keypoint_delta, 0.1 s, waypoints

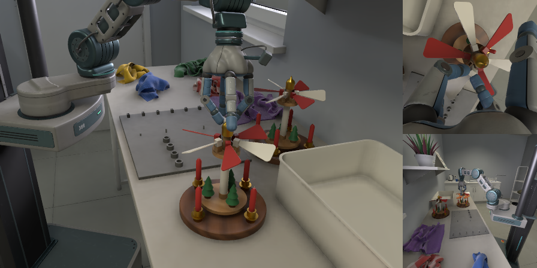R 65 325 725, 1 97 -24, -100 0 -2, 7, tips 0 -13 157, 109 0 150, 0 13 157, -97 0 156. Base. Camera 563, 1 45 89, 100 -3 0

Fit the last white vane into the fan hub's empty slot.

R500512496493500500507500500t500507497i500500499m500488494r500500500 B500500500
